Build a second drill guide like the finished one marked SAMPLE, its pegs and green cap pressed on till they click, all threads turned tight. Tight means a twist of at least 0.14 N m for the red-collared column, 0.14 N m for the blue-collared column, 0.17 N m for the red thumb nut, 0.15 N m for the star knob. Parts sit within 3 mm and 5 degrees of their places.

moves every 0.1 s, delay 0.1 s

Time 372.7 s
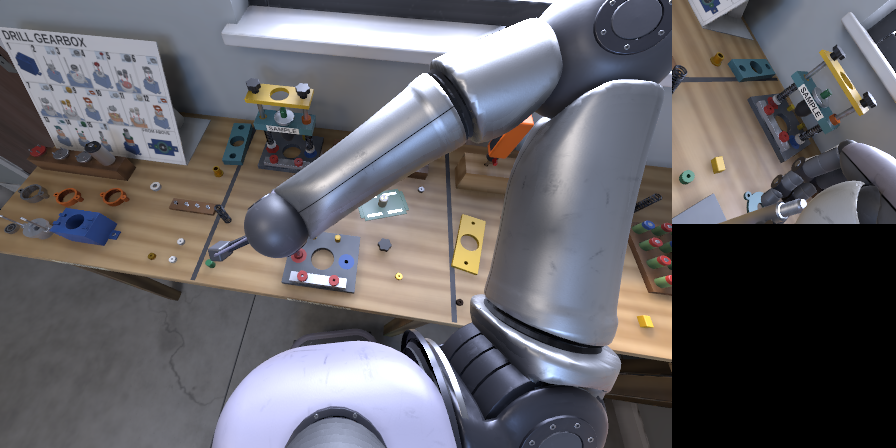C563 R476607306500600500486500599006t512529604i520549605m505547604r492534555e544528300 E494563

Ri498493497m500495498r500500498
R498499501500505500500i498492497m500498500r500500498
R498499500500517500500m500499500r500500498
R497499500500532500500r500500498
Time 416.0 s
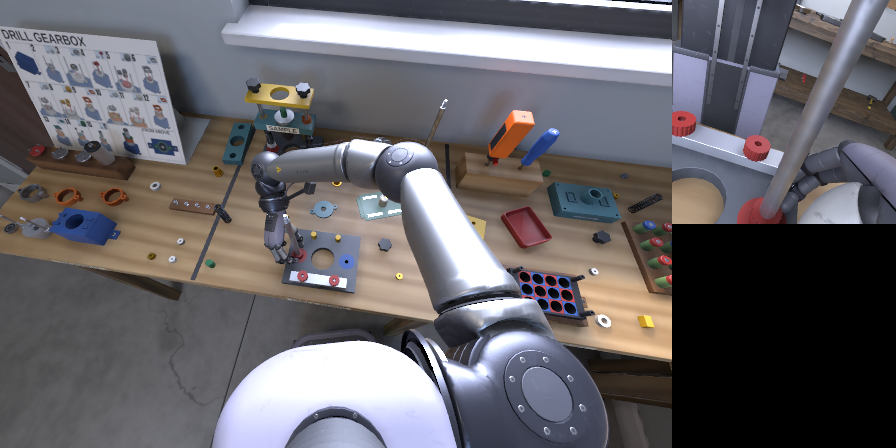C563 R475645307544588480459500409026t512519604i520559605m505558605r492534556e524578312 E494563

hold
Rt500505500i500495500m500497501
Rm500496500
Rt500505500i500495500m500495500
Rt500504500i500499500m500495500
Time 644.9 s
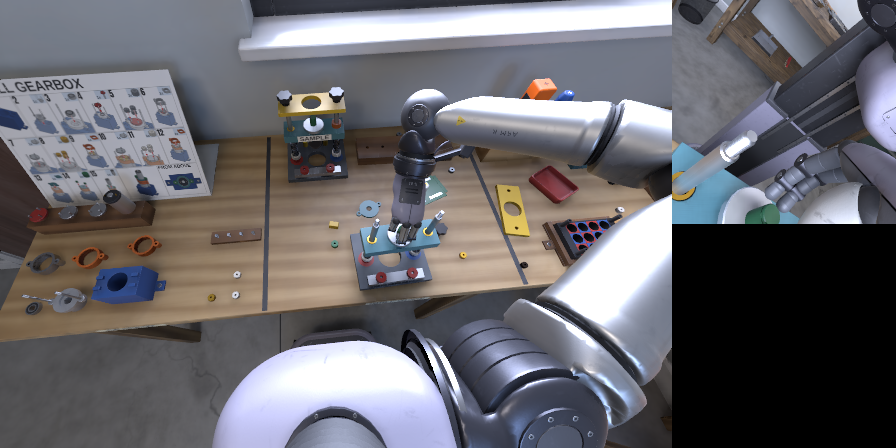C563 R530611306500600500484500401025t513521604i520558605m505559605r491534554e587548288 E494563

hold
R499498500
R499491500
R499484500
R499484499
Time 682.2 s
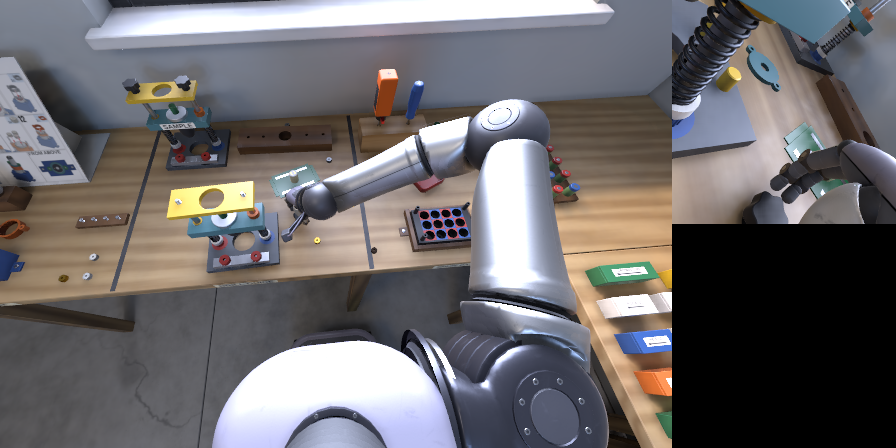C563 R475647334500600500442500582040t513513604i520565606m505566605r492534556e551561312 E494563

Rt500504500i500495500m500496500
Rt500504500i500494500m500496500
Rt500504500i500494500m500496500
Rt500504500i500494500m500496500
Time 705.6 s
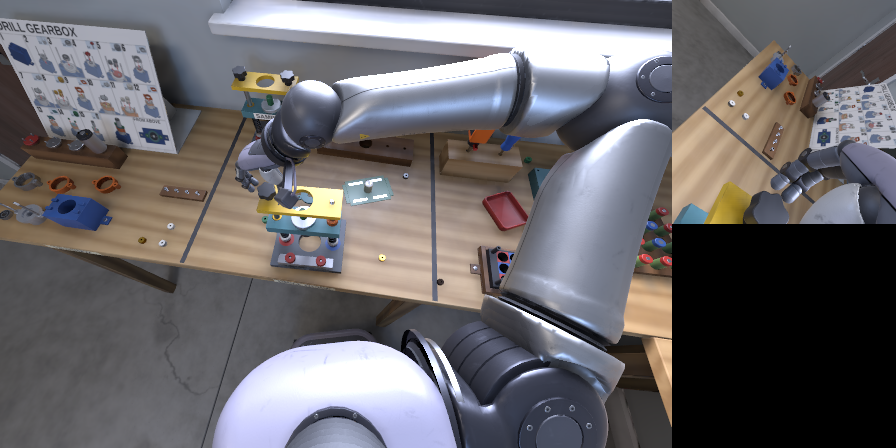C563 R467595317500600500406500535043t512512604i520567605m505567605r492534555e563541302 E494563

Rt500511500i500489500m500489500
Rt501503500i499500500m500501500
Rt501507498i499499499m500501499r500500498
Rt501510497i499497498m500499498
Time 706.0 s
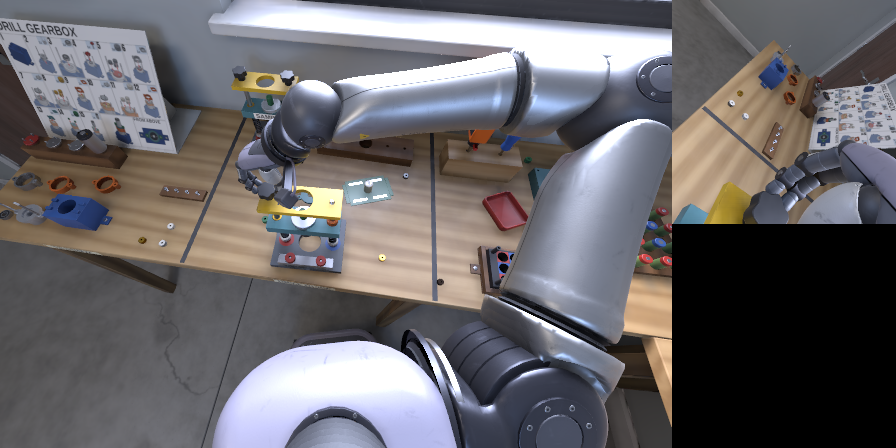C563 R467595317500600500406500535029t512518605i520560606m505559605r492534555e563541302 E494563

R499499499500509499500t501507498i500497499m500499499r500500498
R499499499500523499500t501509498i499494499m500496499r500500498e492486496
R498499499500540499500r500500498
R498499499501555500500r500500498
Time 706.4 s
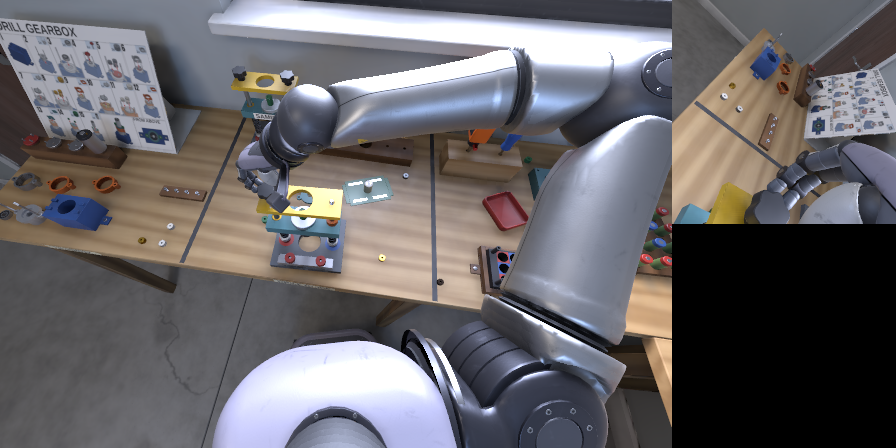C563 R468595317501600500412501547027t512520604i520560605m505559604r492534552e562539302 E494563

R498499499501566500500m500497500r500500498
R499499500501573501500
R499499500502577501500t501510498i499493499m500496499r500500498
R499499500502578501500t502512498m500495499r500500498
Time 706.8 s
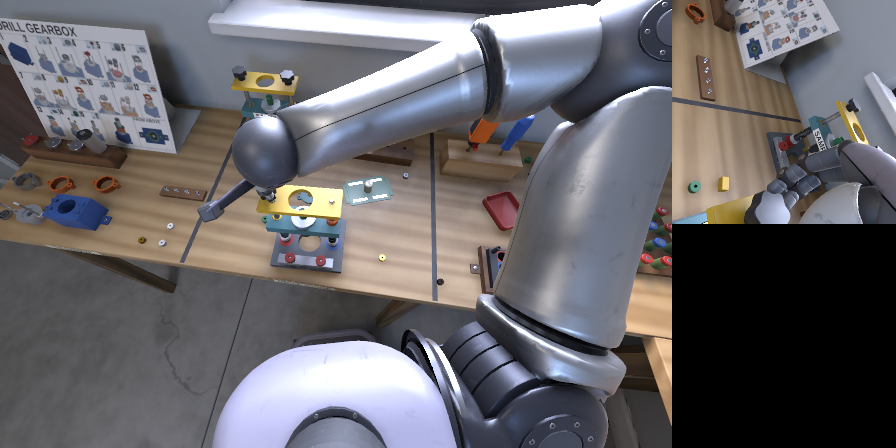C563 R467595317501600499463501593027t512519604i520560605m505559605r492534550e551529300 E494563

R499499500502579500500
R499499500501579500500t502513497r500501498
R500499500501579500500t502514497
R500500500501579500500
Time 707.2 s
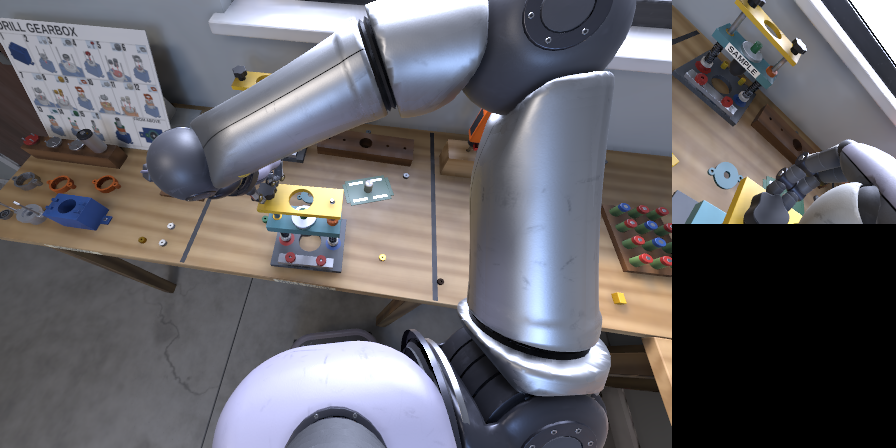C563 R468595317500600500547500588027t512519604i520559605m505558605r492535548e530524297 E494563

R500500500501579500500
R500500500500579500500
R500499500500579500500
R500500500500579500500
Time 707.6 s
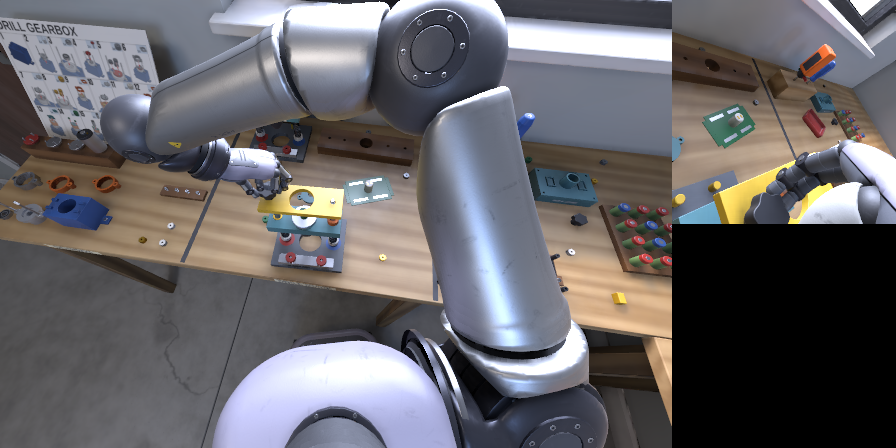C563 R468595317500600501598500522027t511519604i520559605m505558605r492535547e515528296 E494563

R500500500500579500500
R500500500500579501500
R500499500500579501500e520515517
R500500500500579501500e536518523
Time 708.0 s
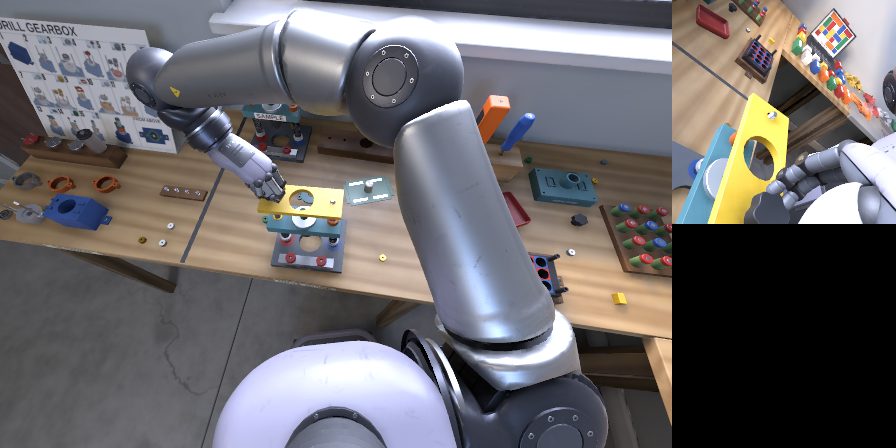C563 R468595317500600501580501440026t511519604i520559605m505558605r492535547e511534299 E494563

R500500500499579500500e553525528
R500500499499579500500e565532529
R500499500499579500500e573533523
R500499500499579500500
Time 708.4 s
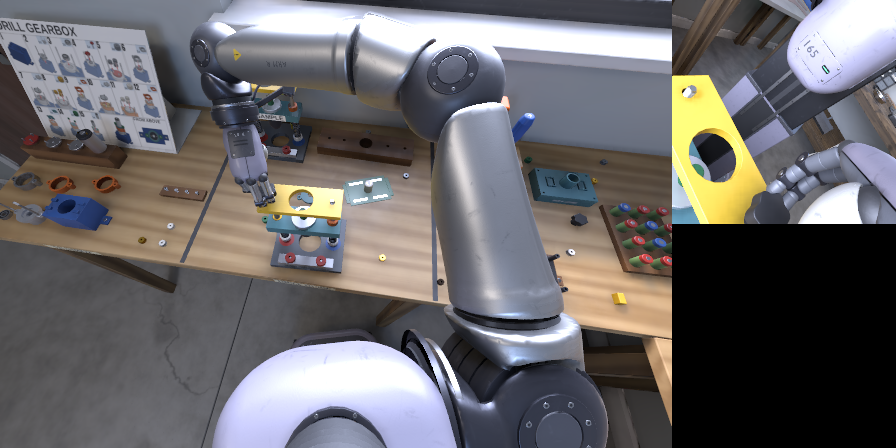C563 R467595317500600501507501400026t512519604i520559605m505558605r492535547e525541307 E494563

R500499499500580500500e573510500
R500499499500580501500t503513497i499493498r499501500
R500499499500575501500
R500499499500565502500
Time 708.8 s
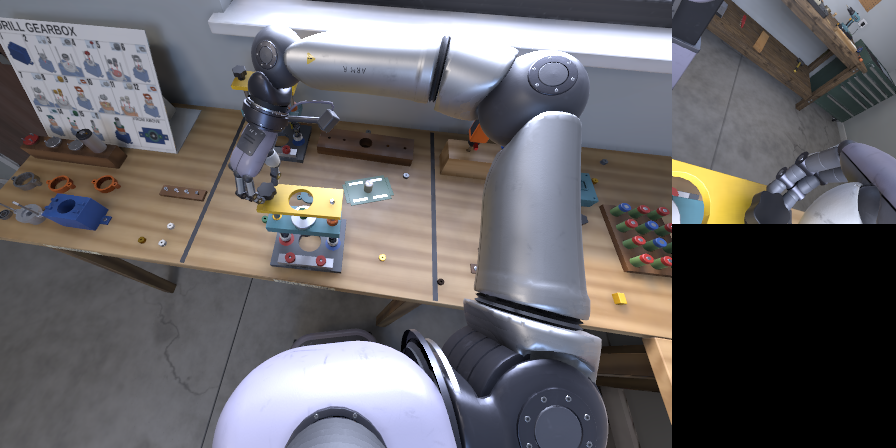C563 R467595317502600501428502430026t512520604i520559605m505558605r491536547e547545309 E494563

R499499499500550502500
R499499499500530501500
R499499499500515501500t502510498i499494499m500496499
Rt502508498i499495499m500497499
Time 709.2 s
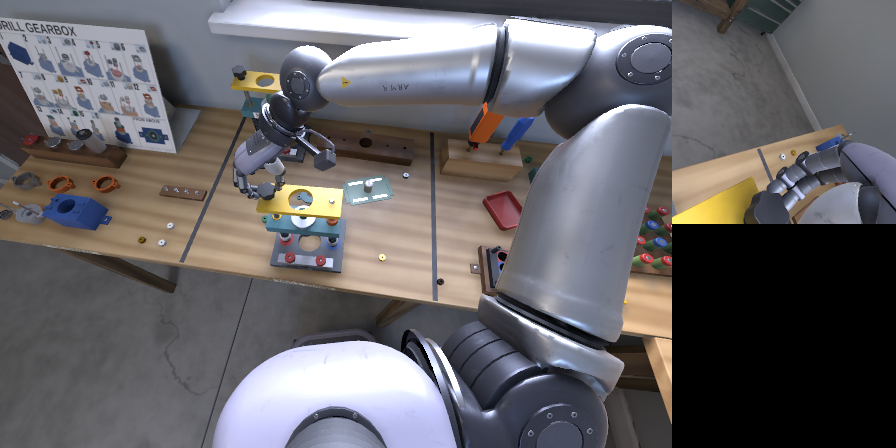C563 R467595317500600500403500475026t513520604i520559605m505558605r491536547e557537303 E494563

hold
Rt501509498
hold
Rt501505499i500497499m500499499
Rt500501500i500499500m500499500
Rt500499500i500501500m500501500
Rt500497500i500503500m500503500
Rt500496500i500504500m500504500
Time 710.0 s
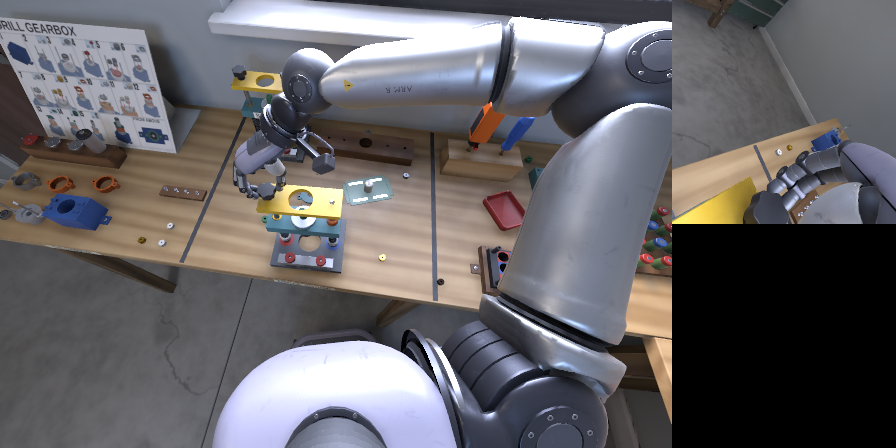C563 R467595317500600500402500478030t513518604i520561605m505559605r491536547e558536302 E494563

Rt500494500i500506500m500507500r500499502
Rr500499504
Rm500504500r500499504
Rr501499505
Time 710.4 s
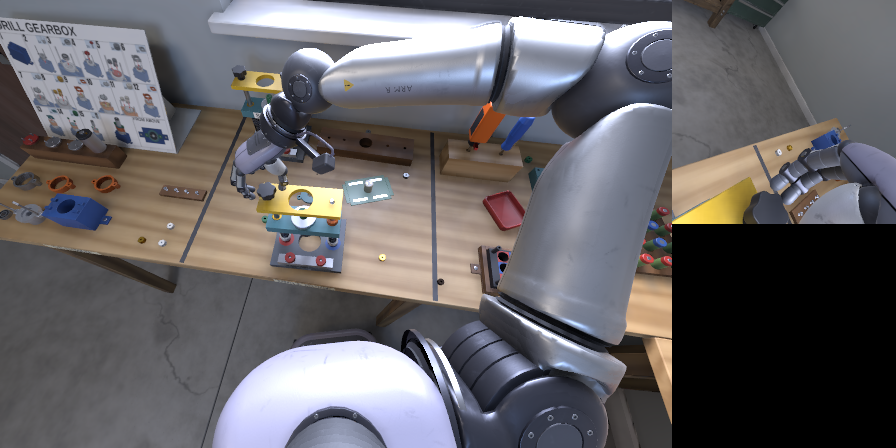C563 R467595317500600500402500478041t513512604i520566605m505566605r491535550e558536302 E494563

hold
R499500499500493500500r501499504
R499500499500480499500r500499502
R499500499500462499500
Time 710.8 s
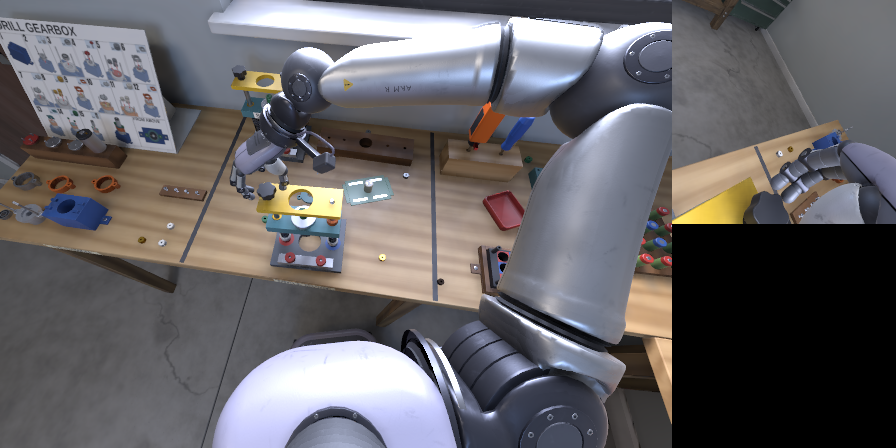C563 R467595317500600500403500475043t513511604i520567605m505567605r492534555e558536302 E494563

R499500500500445499500
R499500500499432500500
R499499499499425500500
R499499498499422500500
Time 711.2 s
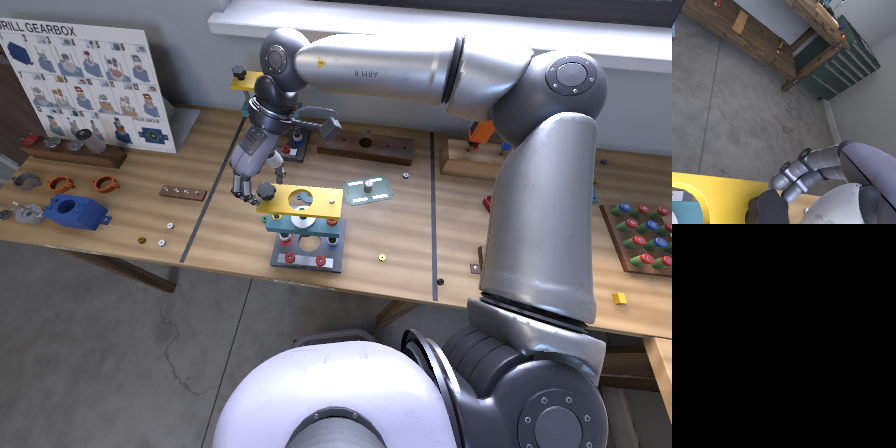C563 R467595317501600501433502426043t513511604i520567605m505567605r492534555e550545308 E494563

R499499498499421500500
R499499498499421500500
R499499498499421500500
R499499498500421499500e448486486
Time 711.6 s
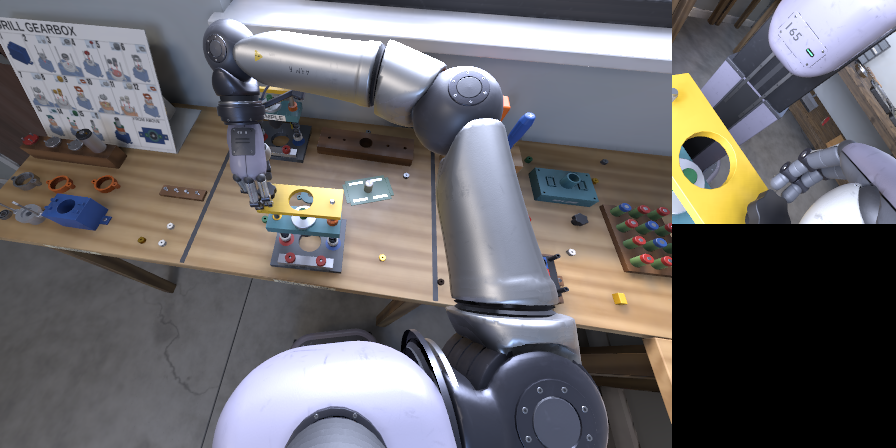C563 R467595317500600501513501401043t513511604i520567605m505567605r492534555e531550311 E494563

R500499498500421499500e455469479
R500498499500422498500e464457472
R501498499500422498500e473450467
R501499499500422499500e485452468
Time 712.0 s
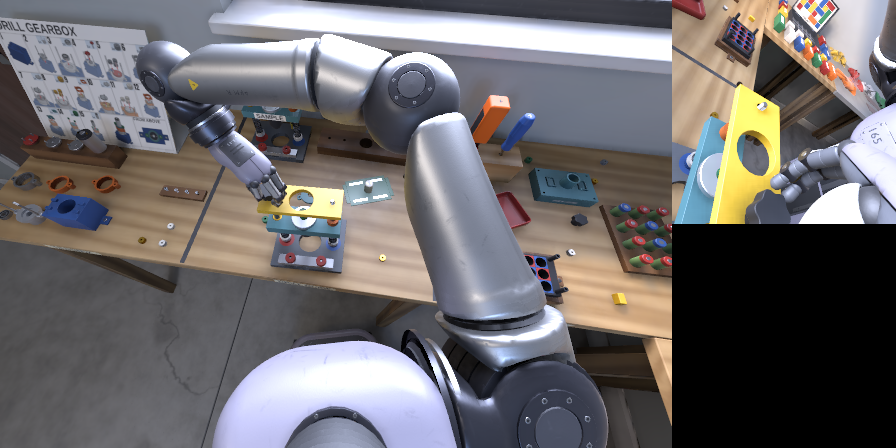C563 R467595317499600501584501445043t513511604i520567605m505567605r492534555e516544306 E494563

R501499500500421499500e498456472
R502499500499421498500
R501499500499421498500
R500499499500421499500
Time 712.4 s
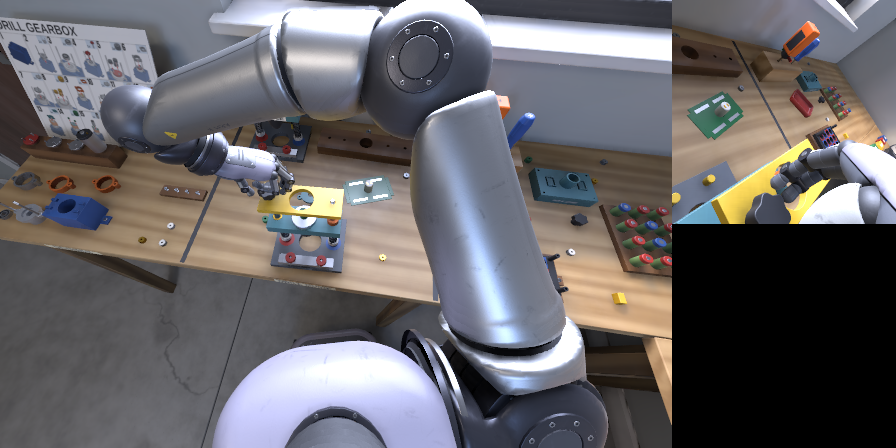C563 R468595317500600501596500528043t513511604i520567605m505567605r492534555e514530297 E494563

R500499499500421499500
R500499498500421500500e553488502
R500499498500421499500
R500499498500421500500
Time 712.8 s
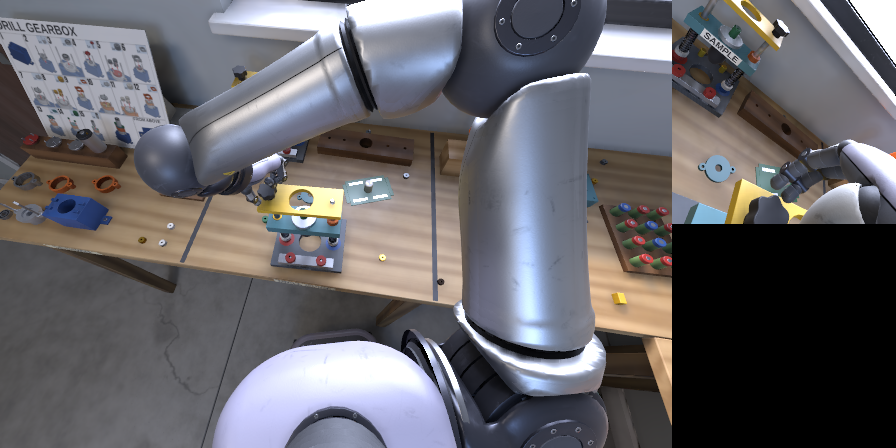C563 R468595317500600500541500591043t513511604i520567605m505567605r492534555e526524297 E494563

R500499498500421500500
R500499499500422500500
R500499499501424500500
R500499499501429500500
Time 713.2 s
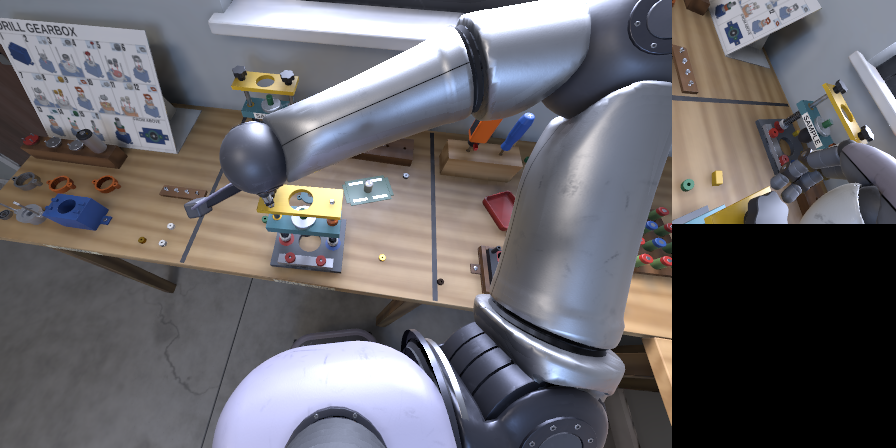C563 R467595317501600499457501590043t513511604i520567605m505567605r492534555e547527299 E494563

R499499500501437501500
R499499501501449501500
R498499501501466501500
R499499500501482501500
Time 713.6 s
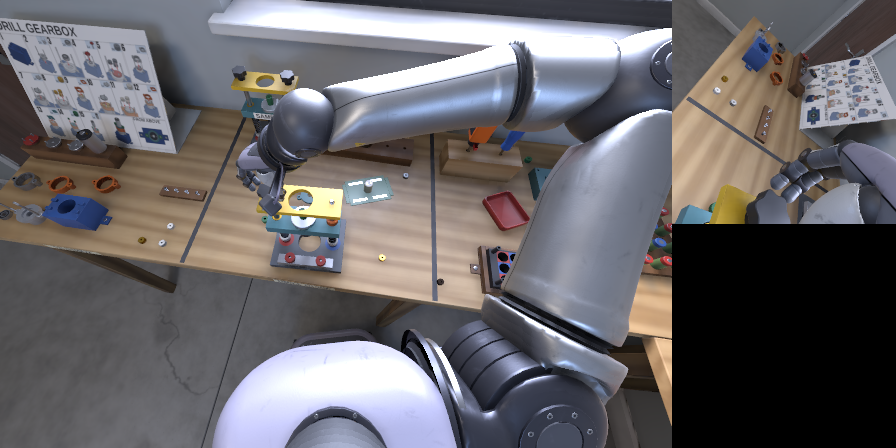C563 R467595317501600499411501545043t513511604i520567605m505567605r492534555e561537301 E494563

hold
hold
hold
hold
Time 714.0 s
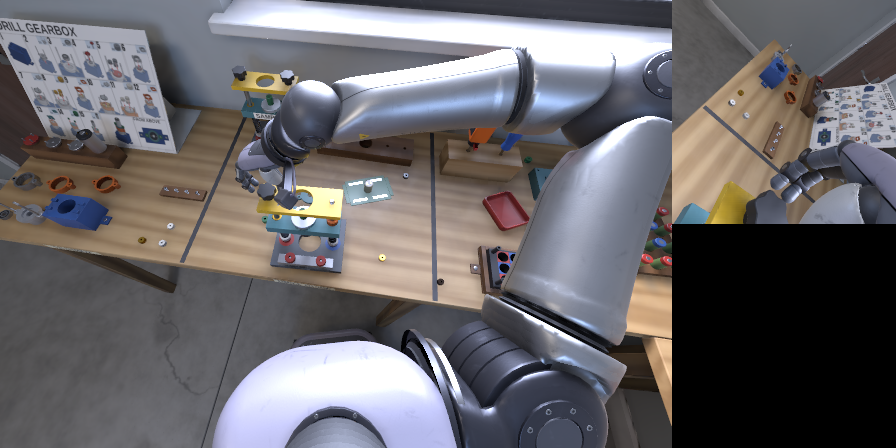C563 R467595317500600500406500535043t513511604i520567605m505567605r492534555e563540302 E494563

R499500500t500506500i500494500m500494500
Rt500512500i500488500m500488500
Rt500512500i500488500m500488500
Rt500503500i499499500m500499500
Rt501505498i499500499m500499498r500500499
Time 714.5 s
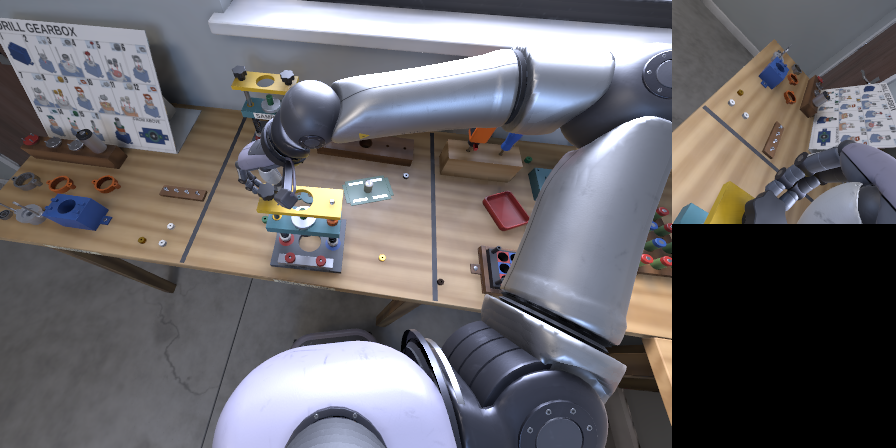C563 R467595317500600500406500535027t513519605i521558606m506559606r492534555e563540302 E494563

Rt501510497i499497499m500497498r500500497
R499500499500504500500
R498500499500517500500t501511498i499493499m500493499e494490497
R498500499500533499500m499493498r500500498
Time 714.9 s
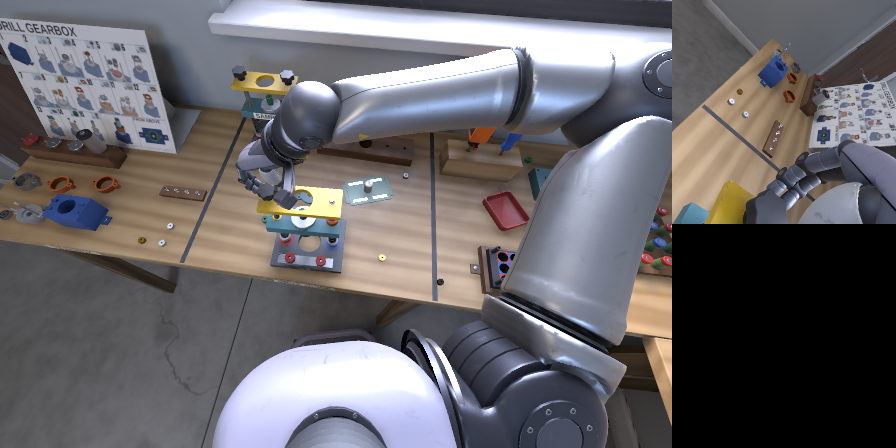C563 R467595317500600500407500537026t513521604i520559605m506560605r492534553e563540302 E494563

R498500499500550499500m499493498r500500498
R498500499500562500500t502512497r500500498e461466492
R498500500501570500500r500500498
R499500500502575501500
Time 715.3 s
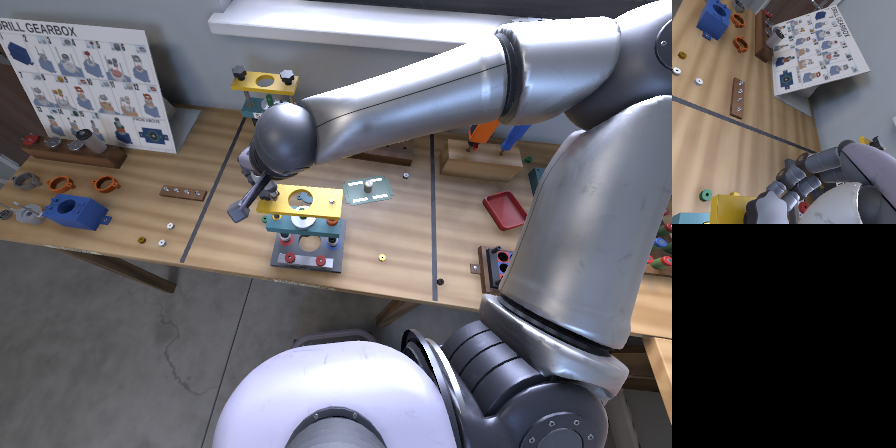C563 R467595317501600499439502579026t512520604i519558605m505559605r492534550e556531300 E494563

R499500500502578500500r500501498
R499500500502579500500
R499500500502579500500
R499500500501579500500
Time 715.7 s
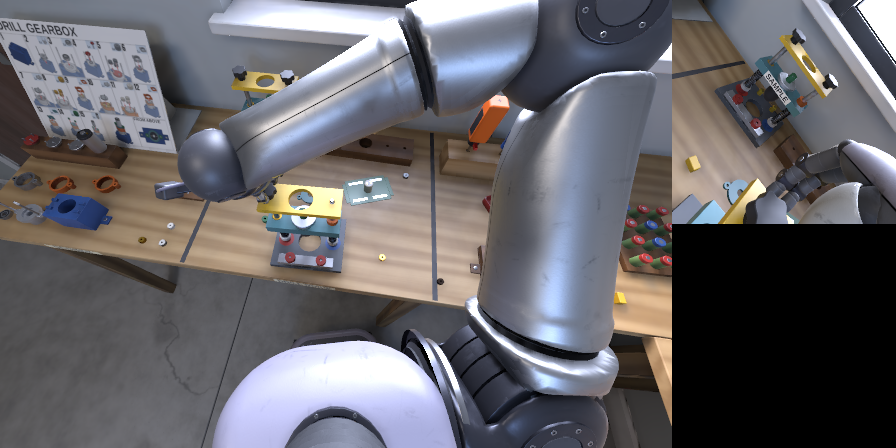C563 R467595317500600499518501598026t512520604i519558605m505558605r492534548e536523297 E494563

R499500500501579499500i500495499r500501499
R499500500500580499500
R499500500500580499500
R499500500500579500500
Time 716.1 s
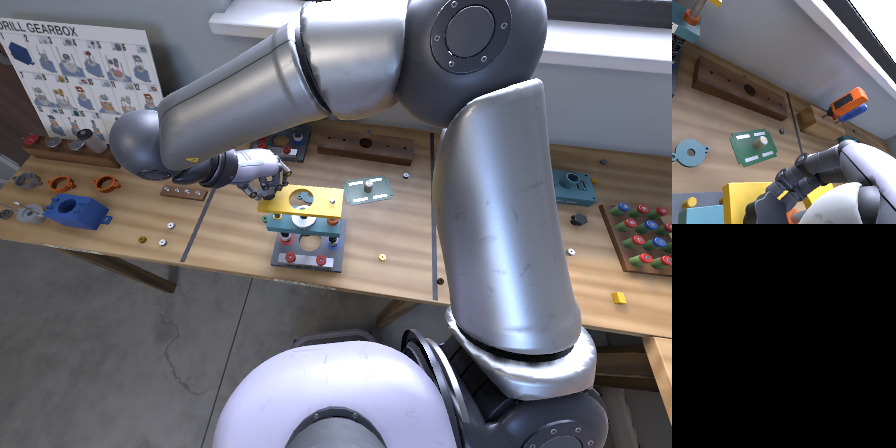C563 R468595317500600500587500550026t511520604i520557605m505558605r492535547e518525296 E494563

R499500500500579500500
R499500500500579500500
R499500500500579500500
R499500500499579501500e514518518
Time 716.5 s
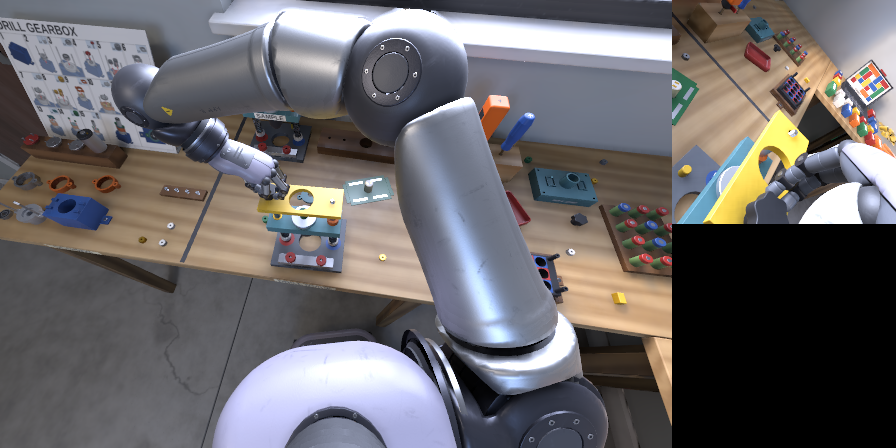C563 R468595317500600501594500467025t511520604i520558605m505559605r492536547e511532297 E494563

R499500500499579501500e530519523
R499500500499580501500e547525529
R499500501499580501500e561531530
R500500501499580501500e572533526
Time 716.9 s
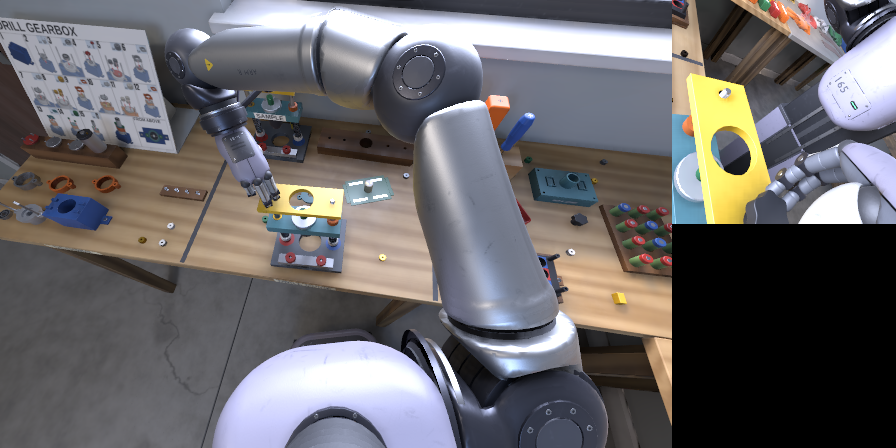C563 R467595317501600502537502407025t512520604i520558605m505559605r492536547e518538304 E494563

R500500501499580501500e576531518
R500499500499580501500
R500499500499580502500
R500499500499579502500
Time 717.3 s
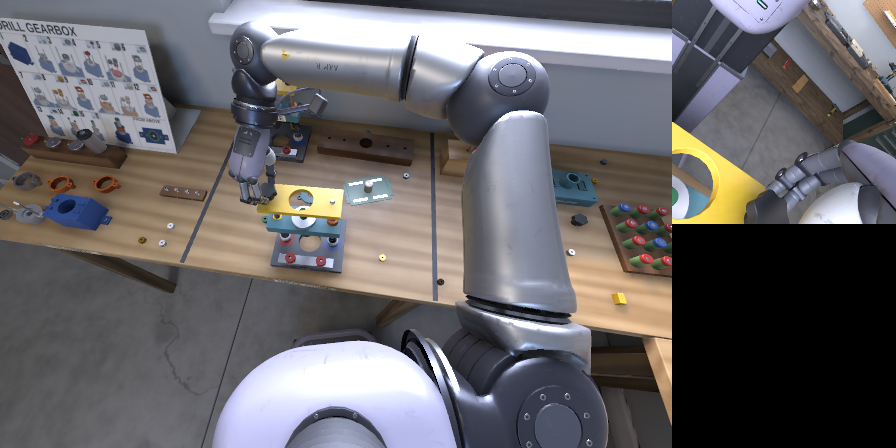C563 R467595317502600502453503412025t512520604i520558605m505559605r492536547e539546310 E494563

R500499500499570503500
R500499499499558503500
R499499499499539503500
hold
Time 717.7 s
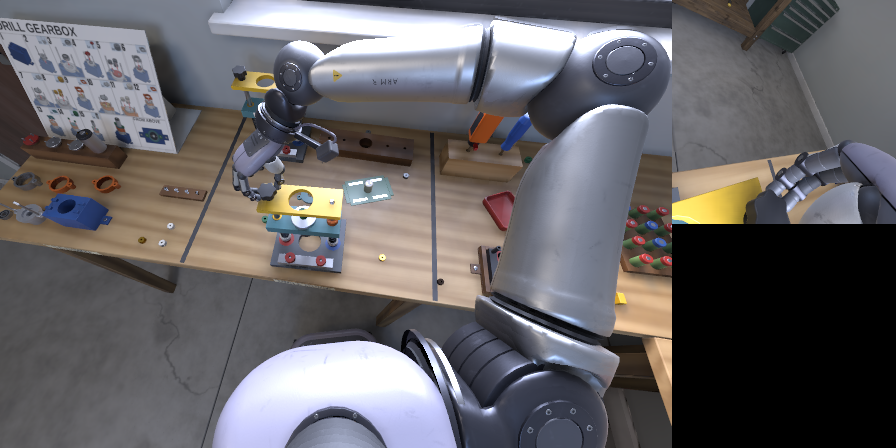C563 R467595317501600501406502466025t512520604i520558605m505559605r492536547e555539304 E494563

R499499500500509501500
hold
hold
R499500499
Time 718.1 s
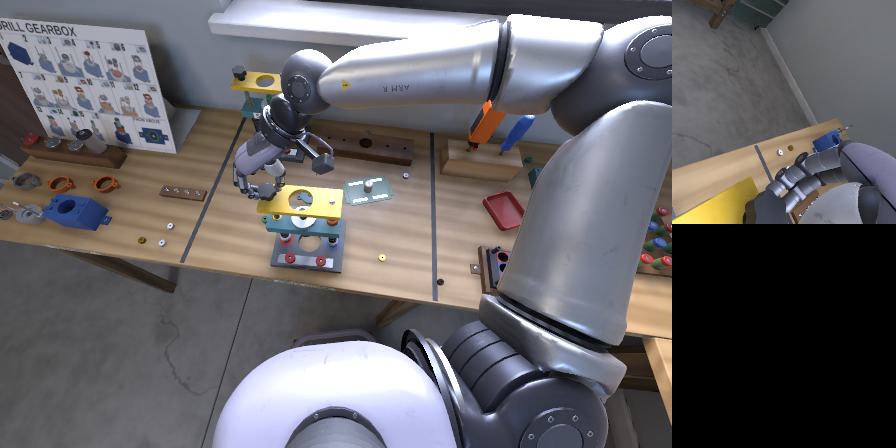C563 R467595317500600500402500478025t512520604i520558605m505558605r492536547e557535301 E494563

Rt502509498m500496499
Rt501503500i500498500m500499500
Rt500499500i500501500m500501500
Rt500498500i500502500m500502500
Rt500497500i500504500m500503500
Rt500496500i500505500m500504500
Rt500494500i500507500m500506500r500499504
hold
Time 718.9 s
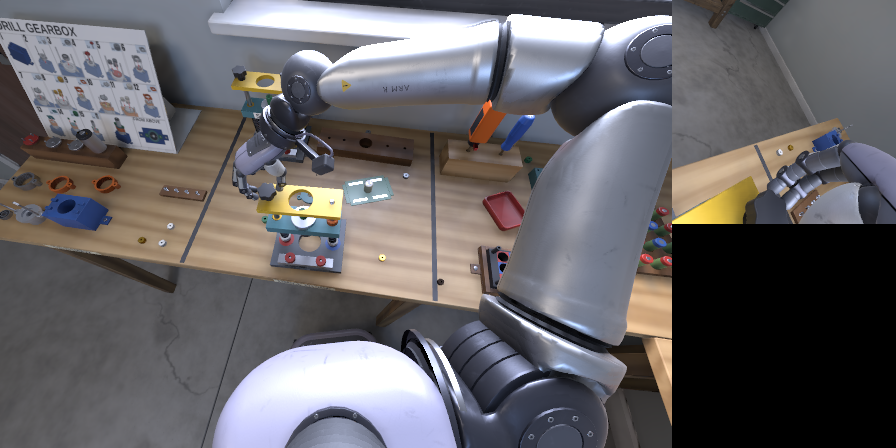C563 R467595317500600500402500478033t512517604i520562606m505562605r492536547e557535301 E494563

Rt501497500r500499505
Rt501498500m501502500r500499505
R499499499500498500500
R499499499500486500500
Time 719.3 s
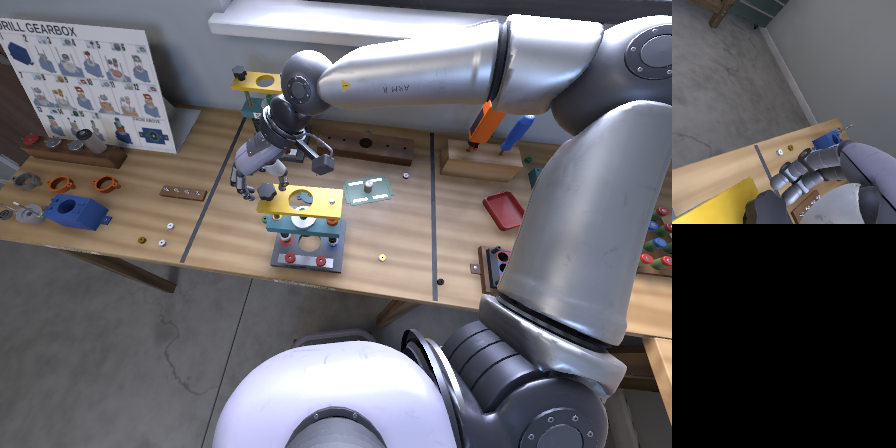C563 R467595317500600500402500478042t512512604i520567605m505567605r492534553e557535301 E494563

R499499499500471500500
R499500500500453500500
R499500500500439500500
R499500500500430500500
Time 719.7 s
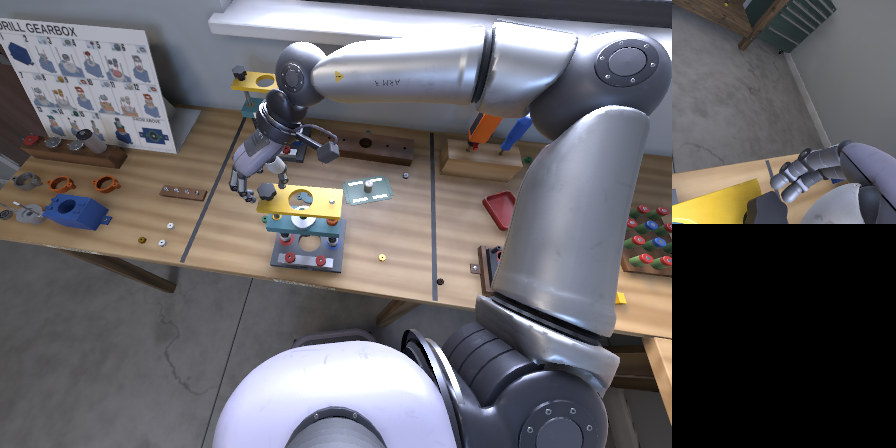C563 R467595317501600500411501455043t513512604i520567605m506567605r492534555e555540305 E494563

R499499499499426500500
R499499498499424500500
R499499498499424500500
R499499498499424499500
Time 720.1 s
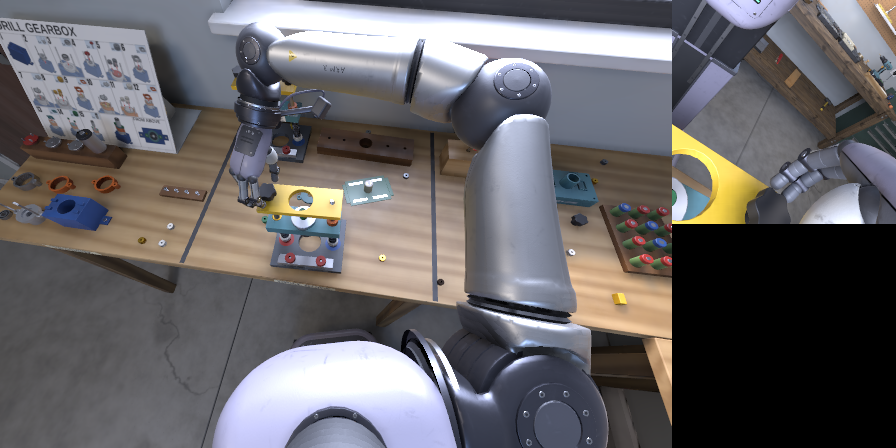C563 R467596317500600501469501405043t513512604i520567605m506567605r492534555e539548311 E494563

R500499498500424499500
R500499498500424499500e452484485
R500499499500424499500e460471479
R500498499500424499500e467458473
